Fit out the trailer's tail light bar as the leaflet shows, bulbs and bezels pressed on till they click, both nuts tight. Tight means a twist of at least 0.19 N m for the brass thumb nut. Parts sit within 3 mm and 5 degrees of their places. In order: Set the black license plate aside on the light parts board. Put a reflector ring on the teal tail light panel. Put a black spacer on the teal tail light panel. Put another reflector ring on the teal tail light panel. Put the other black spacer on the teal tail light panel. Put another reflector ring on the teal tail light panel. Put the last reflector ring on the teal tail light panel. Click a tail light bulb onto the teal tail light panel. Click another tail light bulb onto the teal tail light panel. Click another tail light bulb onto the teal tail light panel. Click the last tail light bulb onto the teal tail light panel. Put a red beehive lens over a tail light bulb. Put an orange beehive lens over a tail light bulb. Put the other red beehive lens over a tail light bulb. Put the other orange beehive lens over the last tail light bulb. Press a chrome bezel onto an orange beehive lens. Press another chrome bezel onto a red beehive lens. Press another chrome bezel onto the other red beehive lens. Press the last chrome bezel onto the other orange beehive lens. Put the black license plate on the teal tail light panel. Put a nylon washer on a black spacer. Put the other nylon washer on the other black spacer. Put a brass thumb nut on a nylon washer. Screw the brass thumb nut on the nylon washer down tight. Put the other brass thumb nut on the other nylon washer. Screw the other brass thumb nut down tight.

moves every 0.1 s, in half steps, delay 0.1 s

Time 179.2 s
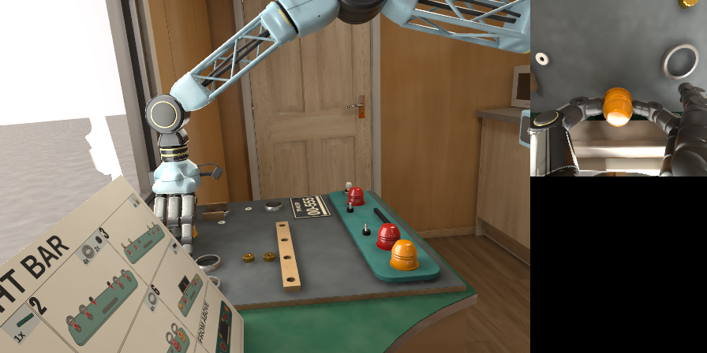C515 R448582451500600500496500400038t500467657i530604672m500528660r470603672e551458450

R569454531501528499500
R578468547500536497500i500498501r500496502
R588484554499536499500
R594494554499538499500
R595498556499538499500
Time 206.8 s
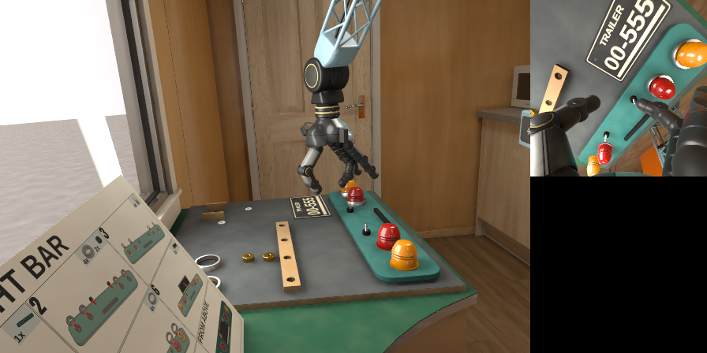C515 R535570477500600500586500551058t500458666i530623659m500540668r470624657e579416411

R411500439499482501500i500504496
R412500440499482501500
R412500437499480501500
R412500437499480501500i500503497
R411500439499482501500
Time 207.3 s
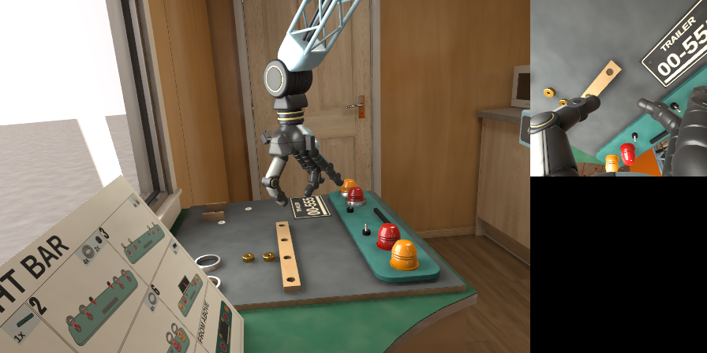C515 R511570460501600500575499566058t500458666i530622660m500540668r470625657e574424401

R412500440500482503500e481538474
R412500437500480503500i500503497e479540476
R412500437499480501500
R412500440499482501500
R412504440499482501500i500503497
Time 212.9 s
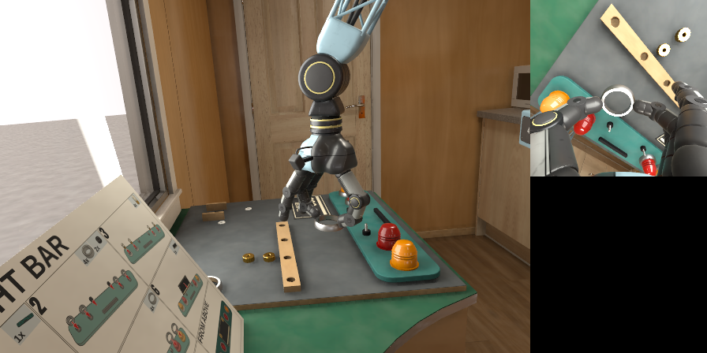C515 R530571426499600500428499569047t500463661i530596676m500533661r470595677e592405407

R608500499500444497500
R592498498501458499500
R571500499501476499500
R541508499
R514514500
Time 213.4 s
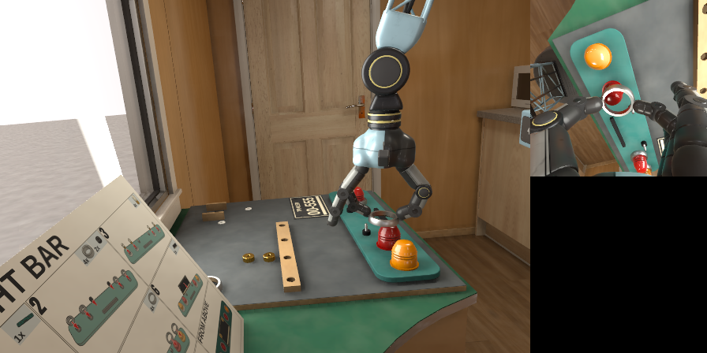C515 R556571425499600500406499533047t500463661i530595676m500533661r470595677e603396415

R501512501499500499500
R500504500499500499500
hold
hold
hold
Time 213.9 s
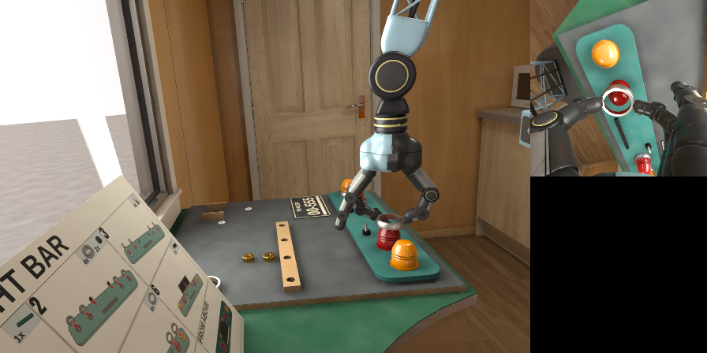C515 R558573425500600500406500533047t500463661i530595676m500533661r470595677e602397416

R500504503t500519490m500473488
R500508503
R500516503t500520489m500472487
R500522503
R500528503t500519490
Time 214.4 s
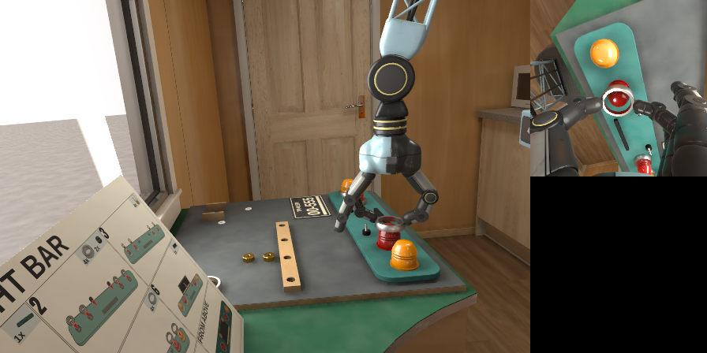C515 R557575426500600500406500533047t500463661i530595676m500533661r470595677e600398417

R499532501
R500530500
R500526500
R500518500
R500516500
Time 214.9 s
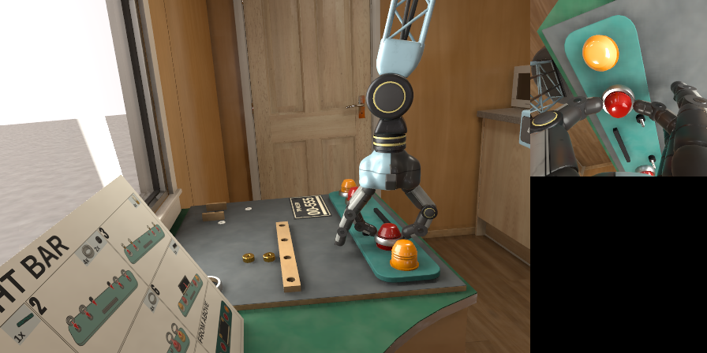C515 R557582426500600500406500533047t500463660i530595676m500533662r470595677e593403418

R500514500
R500514500
R500516500
R500520500
R500522500t500518493m500470485
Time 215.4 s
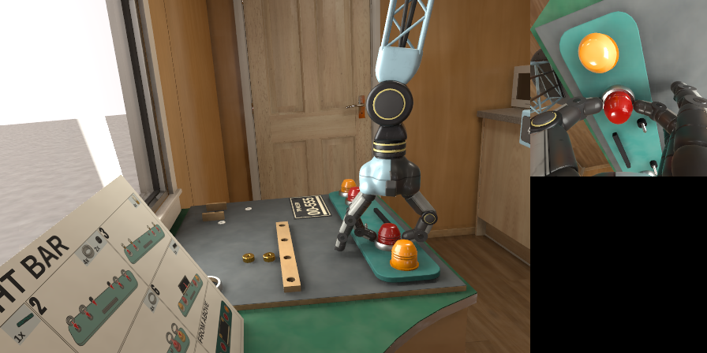C515 R557585426500600500405500533048t500463659i530595676m500534661r470595677e590405419

hold
R501510501
R501502501
R501496501
R501492501
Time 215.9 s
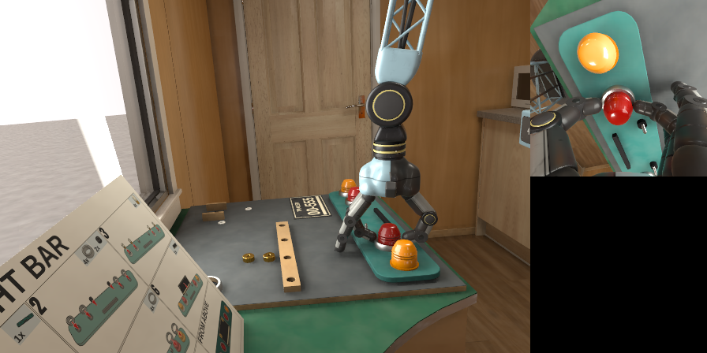C515 R557585426500600500405500533048t500462659i530595676m500533661r470595677e590405420

R501490501
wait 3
R500494500t500510496m500484493
R500496500t500500499m500500499
R500498500t500499501m500501501
Rt500499502m500501502
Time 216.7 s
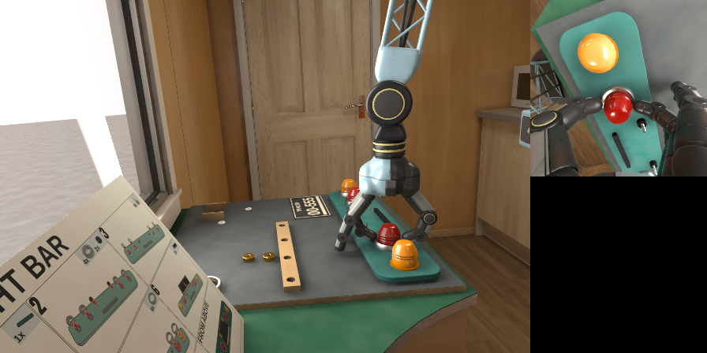C515 R557585426500600500405500533047t500462660i530595676m500533662r470595677e590405419

R501492501t500498503m500502503
R501480501t500496506i500512493m500505506r500512493
R500462500i500517491m500505505r500517491
R494448497500502500500t500500501i500523485m500502500r500523485
R469446491500508500500t500501499i500517488m500501500r500517488
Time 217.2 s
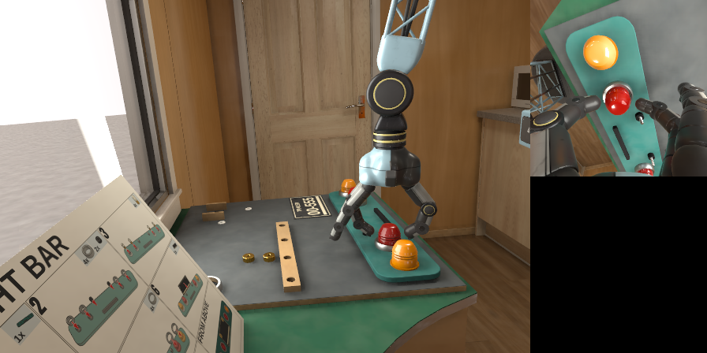C515 R557577426500600500406500533057t500458666i530611668m500539668r470611668e598400418

R437454483500516500500i500512490r500512490e519494457
R410472478501520499500t500500499i500507494r500508494
R397486474501520499500t500499500i500504496
R393494475500520500500i500503498
R394496477500520500500
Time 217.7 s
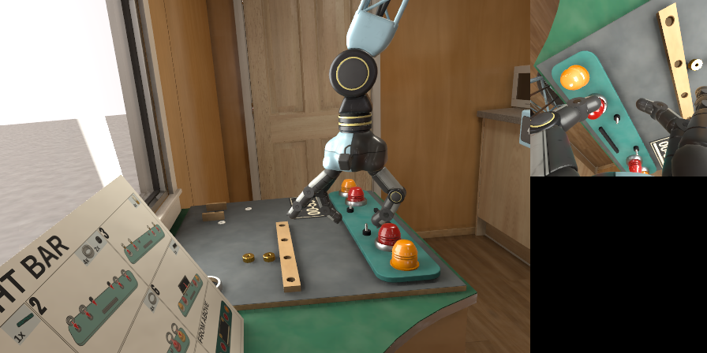C515 R534570421500600500413500549057t500459665i530624657m500539668r470625657e595403407

R394500474500520500500
R394500474499522501500
R396500475499522501500
R394500477500520503500
R393500475500520503500
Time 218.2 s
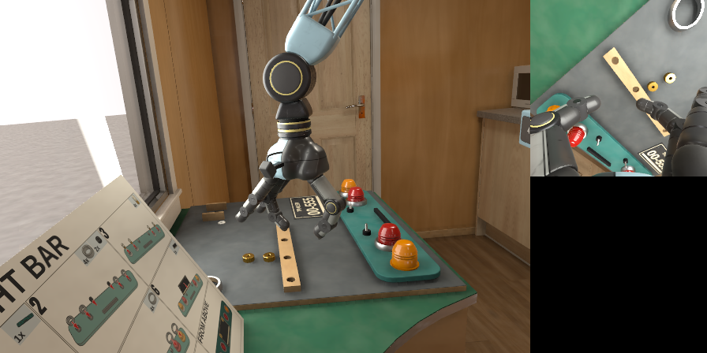C515 R509570415501600500423501564057t500459665i530625657m500539668r470624657e586413401

R394500474499520501500
R396502475499520501500
R394504477500522503500
R396508475500522503500e452572476
R400512477500520503500
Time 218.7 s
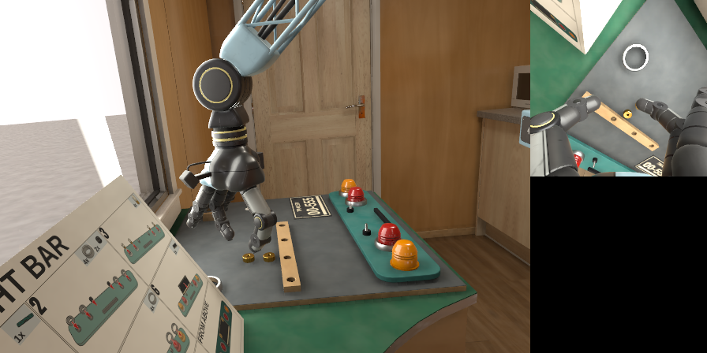C515 R481570408501600500437500577057t500459665i530625657m500539668r470624657e573428394

R418520481499514501500
R441526488499508501500
R470526495
R492520497
R500510500
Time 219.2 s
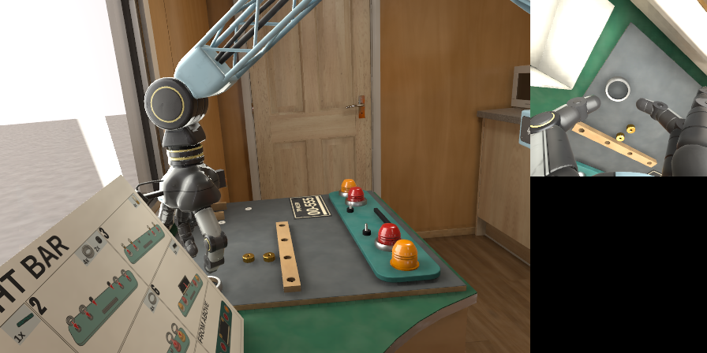C515 R465576404501600500444501583057t500459665i530625657m500539668r470624657e562445392

hold
hold
hold
hold
R501510501
R503522503
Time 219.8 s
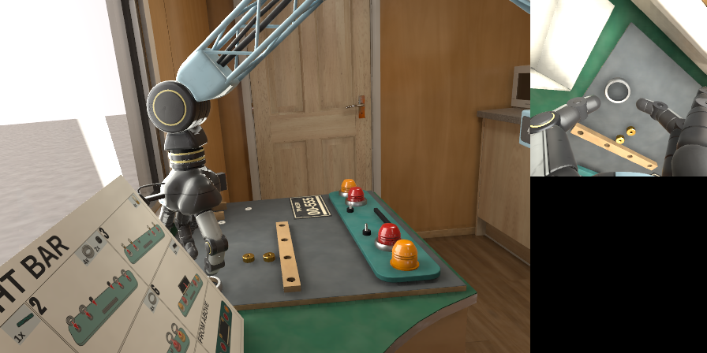C515 R465577404500600500444500583057t500459665i530625657m500539668r470624657e562446392

R503536503
R503544503
R501542501
R500532500t500502497m500499497
R500520500t500505492m500495492
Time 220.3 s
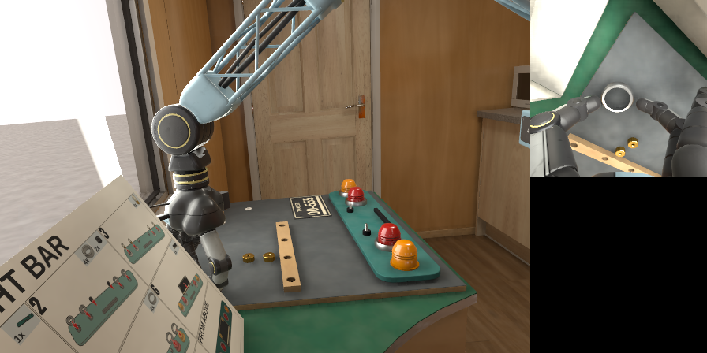C515 R465587404500600500444500583057t500459665i530625657m500539668r470624657e560450393

R500512500t500508493m500492493
Rt500510495m500490495
Rt500505500m500499500
R501498501t500498505i500498501m500496499r500499501
R501498501i500497503m500494498r500497502
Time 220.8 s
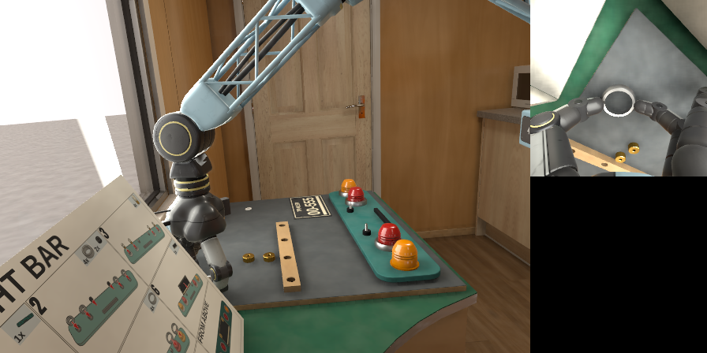C515 R466589404500600500444500583047t500464660i530624657m500535662r470624657e559452393

Rt500500502i500496503m500492496r500496503
R501500499t500503499i500493506r500496503
R501500499t500504497i500494505m500492497r500493505
Rt500506495i500494504
R500498500t500507495m500491497r500494505
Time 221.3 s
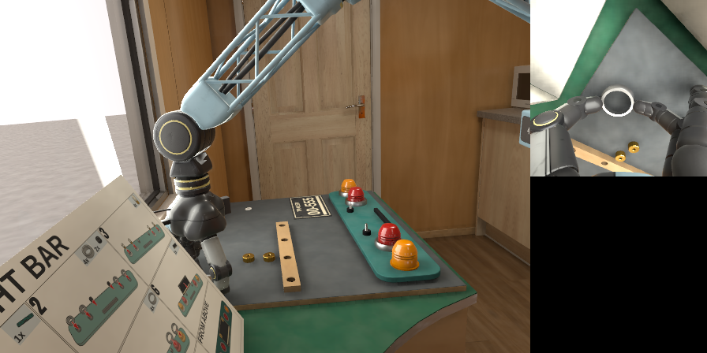C515 R466589404500600500444500583048t500462662i530617663m500533660r470617663e559452393

Ri500497502m500490497r500496503
Ri500497502m500489496
Rt500508497m500488496r500497502
Ri500496502m500487496r500497502
R500496500
R500492500t500509497i500497502m500486495r500497502
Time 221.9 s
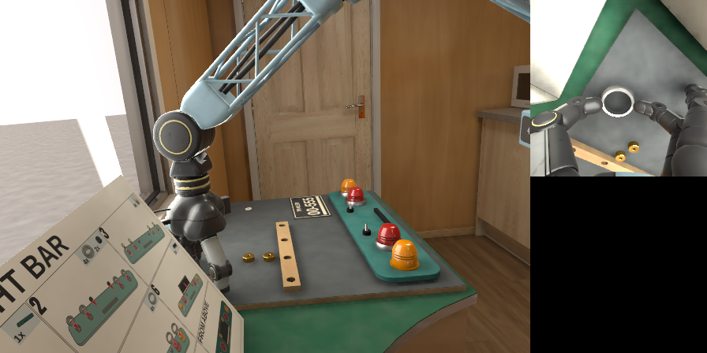C515 R466588404500600500444500583047t500463660i530611667m500533661r470611667e559451393

R500482500t500510496i500498502m500485494r500497502
R503472500
R516454502500494500500i500497502m500483493r500497502
R534444501500488500500
R562444501500482500500t500512495i500497502m500482492r500497502
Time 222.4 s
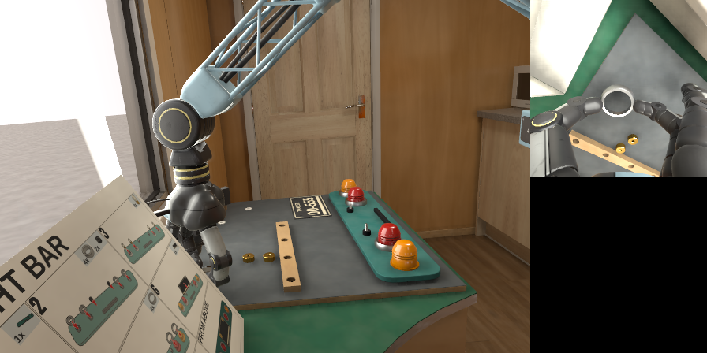C515 R467583404500600500443500582047t500463659i530608670m500533661r470607670e561447393

R590454502501480499500e558416494
R605468502501478499500t500513495i500497502m500480492r500497502e561418494
R610478502501478499500e561424500
R610488502501478499500t500514494i500496502m500479491r500498501e556432507
R612494504501478499500m500478490r500498501e554438510
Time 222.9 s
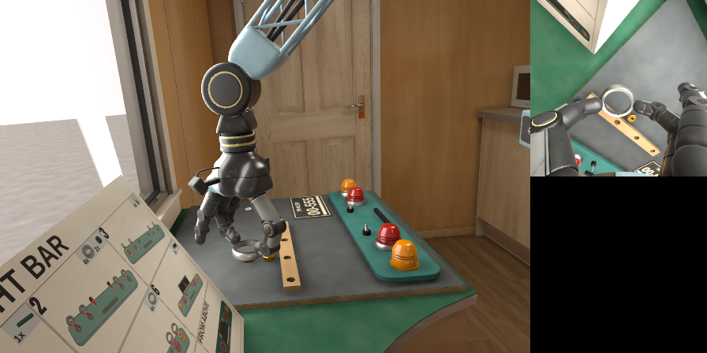C515 R489572405499600500429500570047t500463659i530604672m500533661r470604672e576426393

R613498502500478497500t500515494i500496502m500477490r500498501e551444512
R612500501500478497500r500497501
R610500502500478497500t500516493i500497502m500476489
R610498502501478499500i500497501m500475489r500497501
R610500502501480499500t500517492i500497501m500474488r500496502
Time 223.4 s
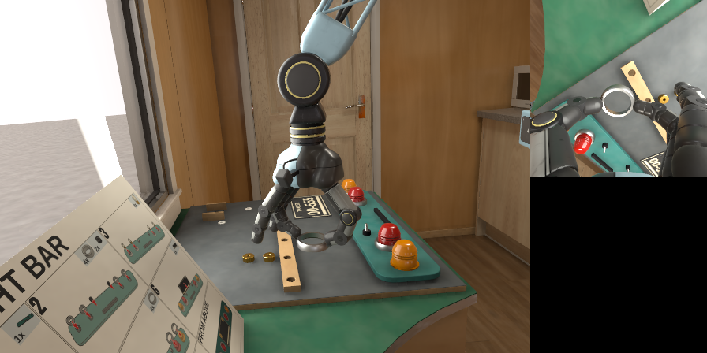C515 R519571405499600500416500554047t500463660i530599674m500533661r470600674e590410397

R612500501500480497500
R613500502500478497500i500498501r500497502
R609500503501478499500
R592500500499484499500
R568500501499492499500
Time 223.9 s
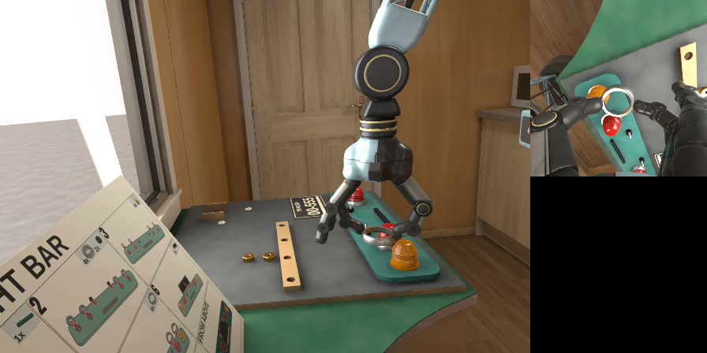C515 R548571406499600500407499536047t500463660i530596676m500533661r470596676e603399402

R537508504
R514512500
R503512500
hold
hold
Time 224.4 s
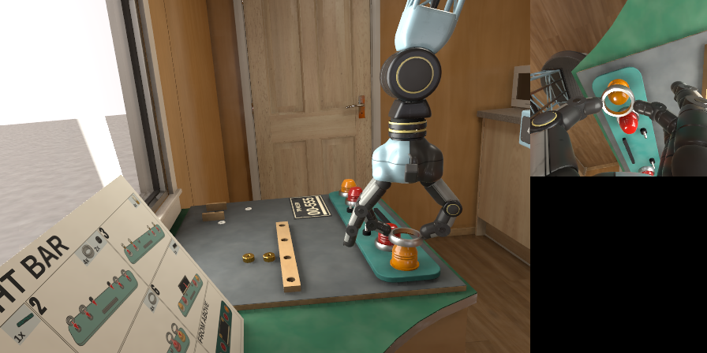C515 R558573406500600500405500533047t500463660i530595676m500533661r470595676e605398404

hold
hold
R499504501t500518492i500499500m500472487r500499500
R499508501t500519491
R499516501
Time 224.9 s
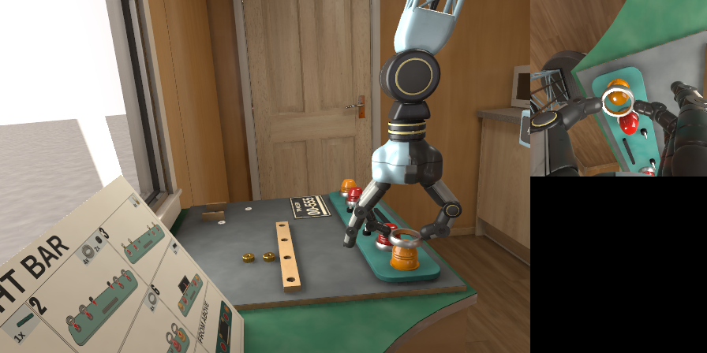C515 R558574406500600500406500533047t500463660i530594676m500533661r470595677e604398405

R501522501
R501530501m500471486
R500532503
R500532500
R500526500
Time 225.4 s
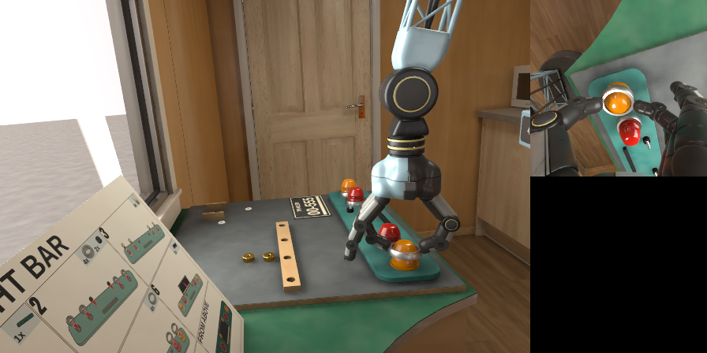C515 R558581407500600500405500533047t500463660i530594676m500533661r470594677e598402405

R500520500
R500516500
R500514500
R501516501
R500518503
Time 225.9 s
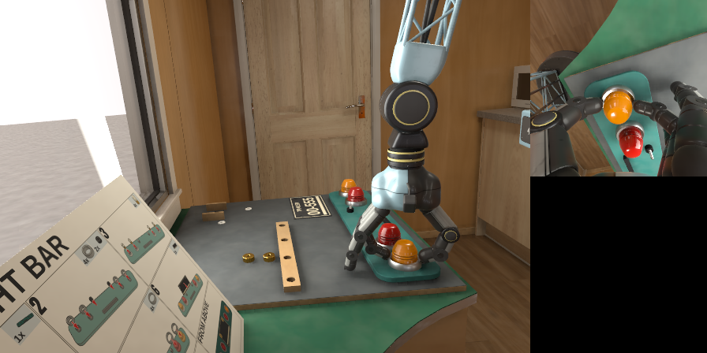C515 R558585406500600500405500533047t500463659i530594676m500534661r470594677e593405405

R500522503
R500522503t500518494
hold
R501512501
R501502501
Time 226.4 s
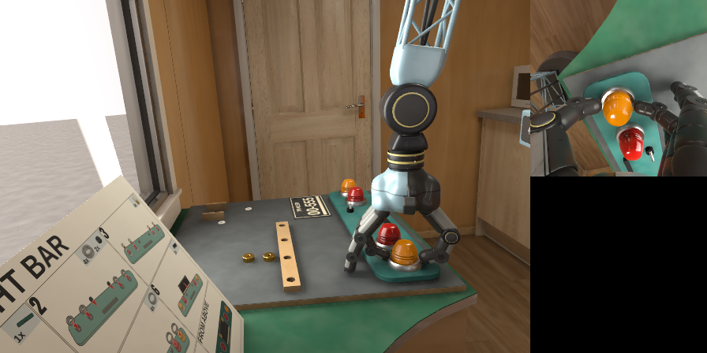C515 R558586406500600499406500533048t500462658i530594676m500534660r470594677e592406405

R501498501
R501494501
R500492503
hold
Rt500519492m500471484
hold
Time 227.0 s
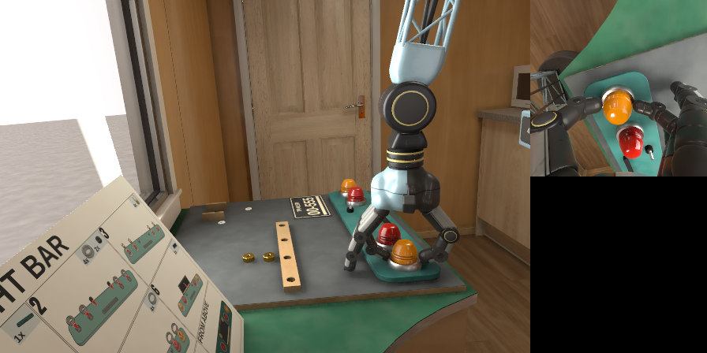C515 R558585406500600500406501533047t500463660i530594676m500533662r470594677e593405405

hold
R501496501t500510496m500484493
R501498501t500499500m500499500
Rt500499501m500500501
Rt500499502m500501502
R501492501t500499503m500502503
R501484501t500498503i500502499m500502504r500502499
R500468500t500496505i500509496m500504505r500509496
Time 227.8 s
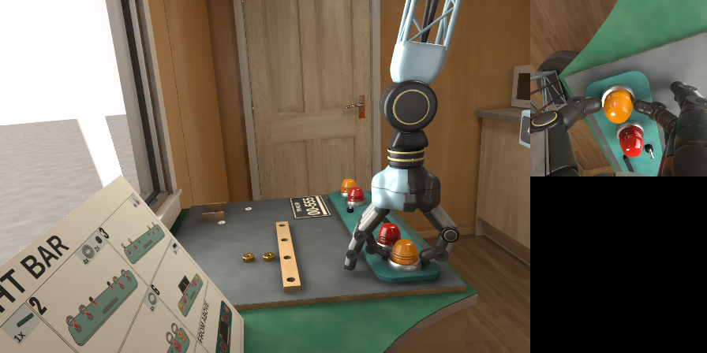C515 R558584406500600500406500533050t500461662i530594676m500534664r470594677e594405405

R499454501500498500500i500516491m500504504r500517491
R498438510501484499500i500517491r500517490
R492434524501470499500t500499500i500516490m500501500r500516489e558462514
R485444548500460500500t500498504i500513491m500504505r500514489e539470535
R479462567500458500500t500494508i500511491m500508509r500511491e515482550
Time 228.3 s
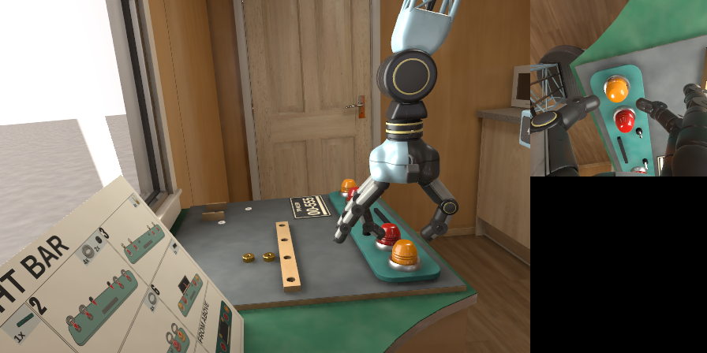C515 R557571409500600500402500522059t500457667i530613666m500539669r470613666e605397407

R477482569500468500500t500491508m500510508r500507494e496492548
R482494556501482499500t500490505i500505496m500510504r500504497e489500535
R488500531t500489502m500510501
Rt500489501m500511501
R500500500t500489500m500512500
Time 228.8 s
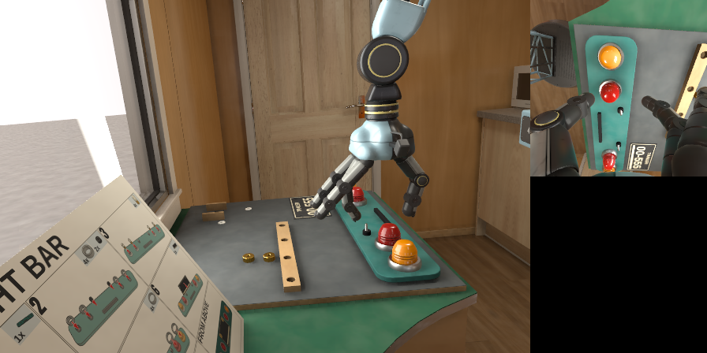C515 R552566423500600500400500498085t500445676i530625657m500553678r470625657e606394417

Rt500488500m500512500
Rt500488500m500511500
Rt500490500i500498502m500509500r500498502
Rt500489501i500489508m500511501r500489508
Rt500487502i500479515m500513501r500477516
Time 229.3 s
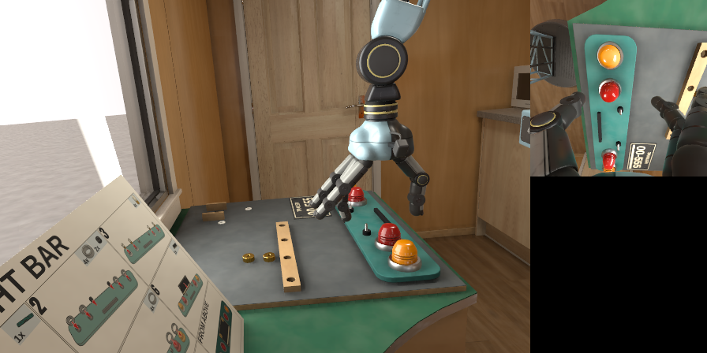C515 R552566423500600500400500498117t500429676i530624657m500570678r470625657e606394417

Rt500484500i500471517m500512500r500475516
Rt500485499i500476513m500508500r500476513
Rt500491498m500509499
Rt500495499
hold
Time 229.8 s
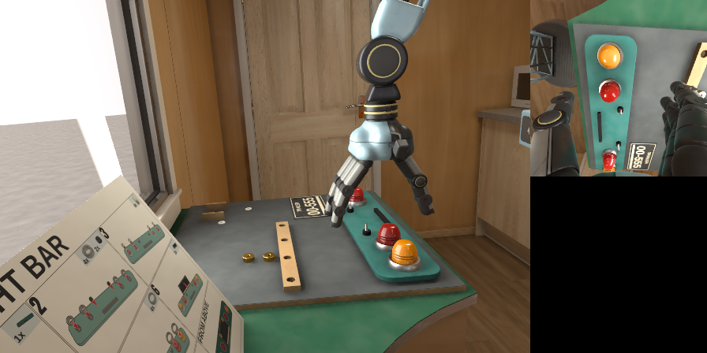C515 R552566423500600500400500499152t500409676i530593677m500587679r470593677e606395417

Rt500499500m500499500
R497500508t500504500i500496500m500495500r500496500
R494500520t500508500i500492500m500492500r500492500
R488500539t500511500i500490500m500491500r500490500
R482498556t500510500i500490500m500490500r500490500
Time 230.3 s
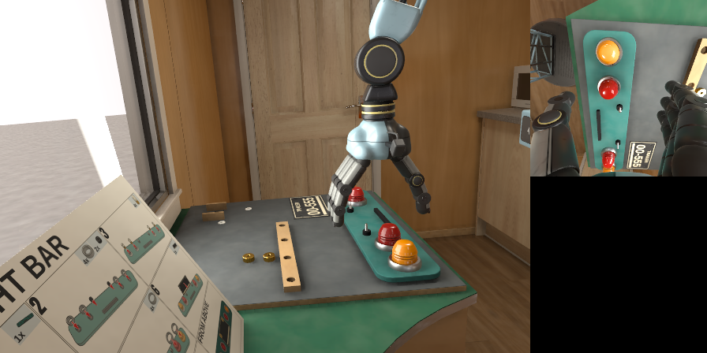C515 R551566426500600500400500498147t500413676i530584678m500584678r470584678e605395418

R474498577t500509500i500490500m500490500r500490500
R469500591t500507500i500490500m500489500r500490500
R467502601t500506500i500489500m500489500r500489500
R467500604t500506499i500489500m500489500r500489500
R467498604501500501500t500507499i500489500m500489500r500489500
